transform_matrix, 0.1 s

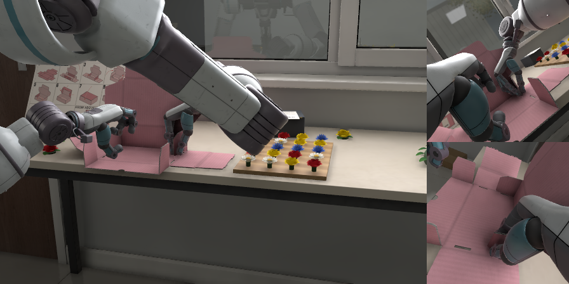R 775 -87 773, -20 5 -98, 19 98 1, 0, tips 23 47 154, 29 65 155, 6 64 152. L 610 -3 836, 61 -17 -77, -73 25 -63, 26, tips 24 -26 133, 25 -90 135, 8 -54 93. Base. Camera -550 -611 1199, 92 28 -28, 29 -96 -2
right matrix: -0.960 0.194 -0.202 0.775 0.187 0.981 0.055 -0.087 0.209 0.015 -0.978 0.773; gripper: 0.000; thumb: 0.023 0.047 0.154; index: 0.029 0.065 0.155; middle: 0.006 0.064 0.152
left matrix: -0.300 -0.734 0.610 0.610 -0.954 0.247 -0.172 -0.003 -0.024 -0.633 -0.774 0.836; gripper: 0.026; thumb: 0.024 -0.026 0.133; index: 0.025 -0.090 0.135; middle: 0.008 -0.054 0.093
base: 0.000 0.000 0.000

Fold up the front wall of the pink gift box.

right matrix: -0.950 0.198 -0.240 0.774 0.192 0.980 0.050 -0.089 0.245 0.001 -0.969 0.745; thumb: 0.023 0.071 0.145; index: 0.029 0.050 0.149; middle: 0.006 0.061 0.151
left matrix: -0.226 -0.669 0.708 0.597 -0.974 0.160 -0.161 -0.015 -0.005 -0.726 -0.688 0.808; index: 0.025 -0.091 0.135
